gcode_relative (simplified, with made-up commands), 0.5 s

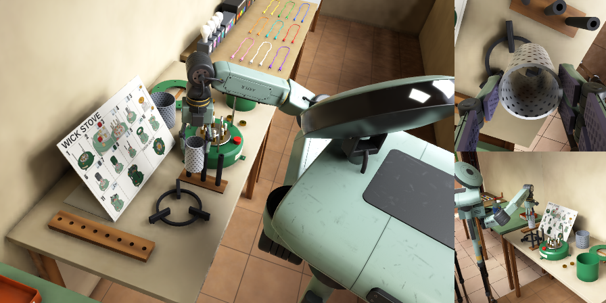R 594 -96 247, 0 1 -100, -75 -66 0, 56. Base. Camera 93 538 959, 39 -63 -67, -80 -60 10

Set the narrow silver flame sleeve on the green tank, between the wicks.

G91 G1 X55.4 Y-104.5 Z20.9 A0.0 B0.0 C0.0 S47.2
